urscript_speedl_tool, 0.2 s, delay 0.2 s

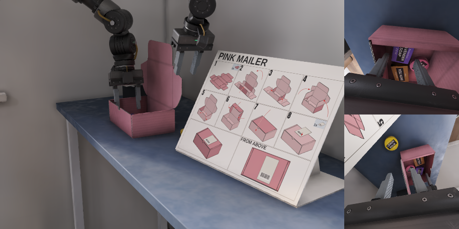R 36 200 1246, -20 92 32, -90 -5 -43, 42. L -152 349 1418, 7 97 -23, 96 0 29, 59. Base. Camera 406, 0 26 97, 100 1 0

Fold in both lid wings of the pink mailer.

speedl(in_tool([0.000, 0.000, 0.000, 0.00, 0.00, 0.00]), a=5) # right
rq_move(158) # right
speedl(in_tool([0.048, -0.011, -0.185, -0.01, -0.11, -0.12]), a=5) # left
rq_move(126) # left
set_base([0.000, 0.000, 0.00])
